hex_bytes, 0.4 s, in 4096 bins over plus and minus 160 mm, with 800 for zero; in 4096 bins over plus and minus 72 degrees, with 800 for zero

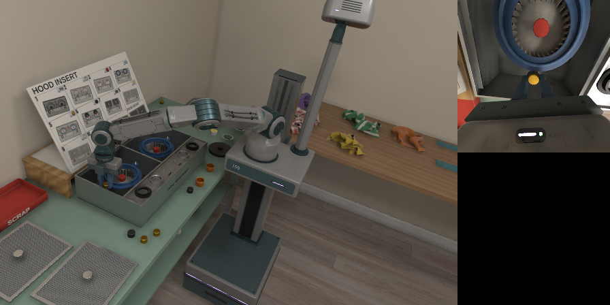R -325 898 1012, 0 100 -1, 98 0 -18, 24. Base. Camera 1834, 9 56 83, 99 -16 0

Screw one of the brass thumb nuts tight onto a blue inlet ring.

80280C800800800800A61800800800
